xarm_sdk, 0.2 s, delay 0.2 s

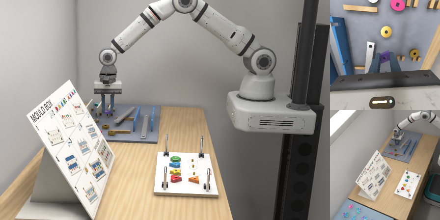R 682 76 74, 0 0 -100, 99 16 1, 21. Base. Camera 431 1720 537, 1 -96 -27, -100 -2 4
arm.set_servo_cartesian([682.4, 76.5, 74.2, 179.7, -0.1, 99.1])
arm.set_gripper_position(166)
base.move(0.0, 0.0, 0.0)

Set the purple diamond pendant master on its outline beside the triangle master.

arm.set_servo_cartesian([627.8, 154.6, 107.1, 179.9, 0.1, 113.4])
arm.set_gripper_position(0)
base.move(0.2, 0.0, 0.0)
